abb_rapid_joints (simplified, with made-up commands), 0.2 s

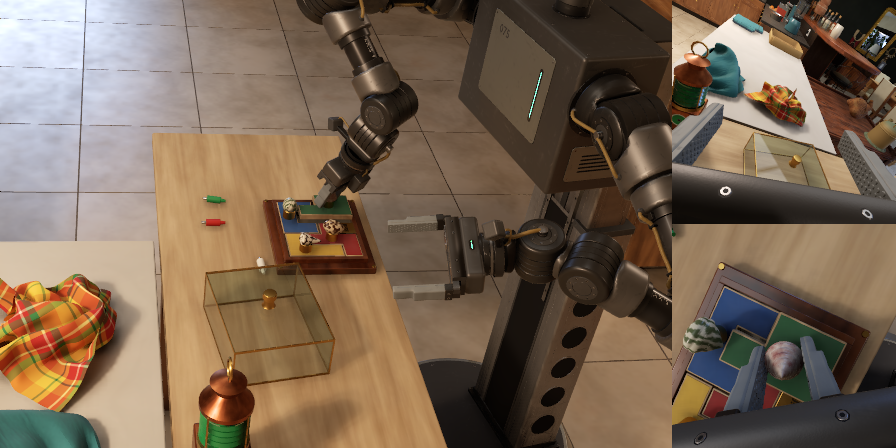R joints 102 -8 -130 119 -71 -7 95, 404 -134 64, 19 -35 -92, -88 -47 0, 32. L joints -8 61 15 140 -30 -29 -85, 503 354 299, 93 -33 -18, -28 -92 27, 110. Torso joints 765. Base. Camera 1106 1371 1175, -36 -74 -58, -93 35 13
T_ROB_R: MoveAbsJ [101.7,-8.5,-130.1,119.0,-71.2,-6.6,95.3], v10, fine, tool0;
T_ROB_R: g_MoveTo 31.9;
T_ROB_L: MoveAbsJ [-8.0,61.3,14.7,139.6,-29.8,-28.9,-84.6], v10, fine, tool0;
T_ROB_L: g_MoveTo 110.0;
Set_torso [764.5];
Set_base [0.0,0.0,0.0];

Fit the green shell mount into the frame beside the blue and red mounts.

T_ROB_R: MoveAbsJ [101.2,-8.4,-130.4,118.8,-71.1,-7.1,95.2], v20, fine, tool0;
T_ROB_R: g_MoveTo 0.0;
T_ROB_L: MoveAbsJ [-7.9,61.3,14.6,139.6,-29.8,-29.0,-84.5], v10, fine, tool0;
Set_base [0.1,0.0,0.0];
